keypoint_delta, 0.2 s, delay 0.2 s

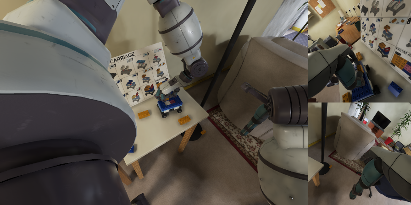R 380 453 246, 0 100 0, 85 0 52, 119, tips 21 -14 152, 30 130 154, 6 130 155. L 68 617 485, -3 100 1, 93 3 36, 14, tips 24 -34 133, 26 -81 135, 9 -56 79. Base. Head 58 53. Camera 1454, 0 80 60, 100 0 0

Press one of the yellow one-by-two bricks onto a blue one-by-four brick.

R500500500i500500500m500500500 L500502500505499502496499499t500502500i500498500m500500500 B500500500
